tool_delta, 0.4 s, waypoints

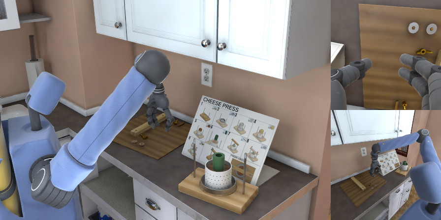R -47 799 1707, 3 100 3, -77 0 64, 54, tips 0 -39 177, 15 37 178, -15 37 178. Base. Camera 1826, -1 39 92, 100 3 0

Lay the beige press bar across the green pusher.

R450635525499499500499t500500500i500501500m500500500
